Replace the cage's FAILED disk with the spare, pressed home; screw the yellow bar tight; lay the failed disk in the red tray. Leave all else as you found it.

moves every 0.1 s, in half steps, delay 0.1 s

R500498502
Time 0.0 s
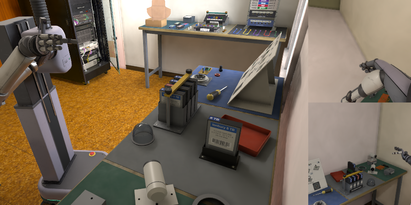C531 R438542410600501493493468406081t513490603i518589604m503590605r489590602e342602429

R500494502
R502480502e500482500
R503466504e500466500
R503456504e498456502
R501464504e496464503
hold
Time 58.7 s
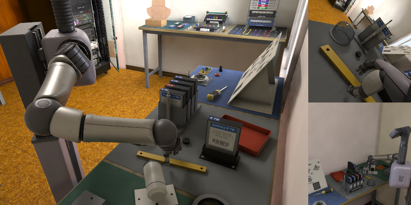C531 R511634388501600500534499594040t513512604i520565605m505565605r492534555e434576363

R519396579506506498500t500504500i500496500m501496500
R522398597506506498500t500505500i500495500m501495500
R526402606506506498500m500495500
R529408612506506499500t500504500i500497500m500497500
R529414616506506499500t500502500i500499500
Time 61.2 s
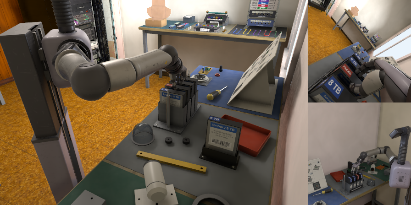C531 R522602455506599512546486588027t512519604i520559605m505559605r492534555e463557371

R498522501i500495500
R498516501t500499500i500499500m500501500
Rt502514496i499493498m500494498r500500499
Rt504529489i498485495m499487495r500500497
Rt506538480i497479491m499482491
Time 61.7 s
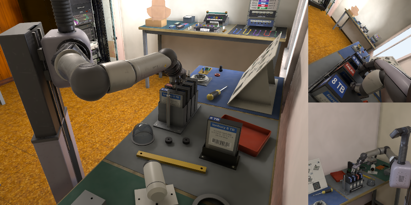C531 R521604455507599513546486587021t512522604i520556605m505556604r492534555e463558371

Rt506537481
Rt506537481i497478491m499480491r500500498
Rr500500498
Rr500500498
hold
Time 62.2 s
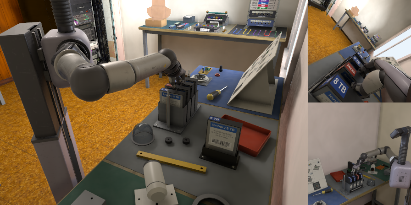C531 R521604455507599513546485588020t510524603i515556605m501556604r492534551e463558371

Rr500500498
R502508495
R499504487
R497498484t508537481r500501498
R497496484
R497492484t507535482i502476491m504479490
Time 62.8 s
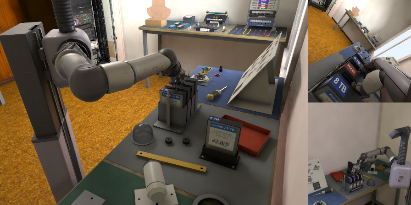C531 R521604455506599513545486588020t510525603i515557605m500557605r492534548e462559371

R498488486
R497486488m503477488r500501499
R493482490
R492478491t505535481i495476491m500478490
R493476490
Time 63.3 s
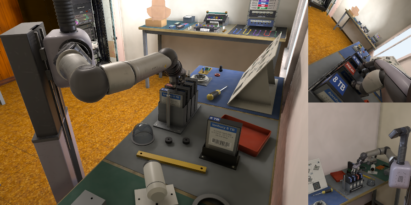C531 R521604454506599512546486588020t512526603i522558606m501558606r492536547e461559370

R493476490
R493482494t504534481i496475490m497477489r500501500
R493480494
R494480496
R497476499m495476488
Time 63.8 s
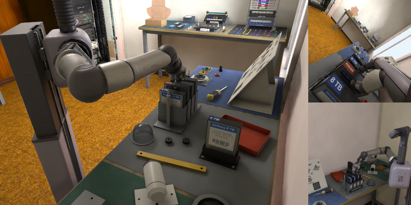C531 R521600453506599512546486588020t514527604i518559606m509559606r492537547e460558370

R500472504
R501468508
R505462511t507535480m504479490
R504444509t508537479i503477491m505482492
R502424506
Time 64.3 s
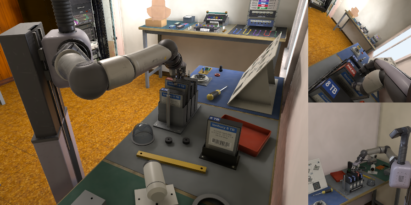C531 R521596454506599512546486588020t510524604i514557605m501557605r492537547e462557371

R500402504
R497382503i498480492m502481491
R497376503
R497382503
R497404503
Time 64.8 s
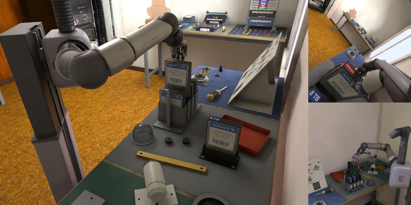C531 R522574455506599512546486588020t512524604i520556605m504557605r492537547e463550373

R498428501
R498456501
hold
hold
Ri498481493
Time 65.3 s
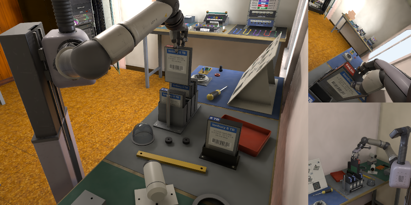C531 R522563455506599512546486588020t512524604i520556605m504557605r492537547e464545375

hold
hold
R507492497500510500500t505535481i497483494e502506499
R519490489500520500500t505534482i497484495m500482492
R538486477498538501500t505533483i497485495
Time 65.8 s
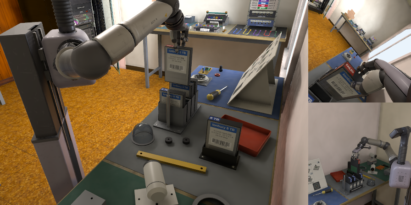C531 R522563454506599512549486586020t512524604i521556605m504557605r492537547e464545375

R556484467498552501500
R571488458496568502500
R582494453496578502500t504532484i498485495
R587506454496584502500
R589518455496586502500
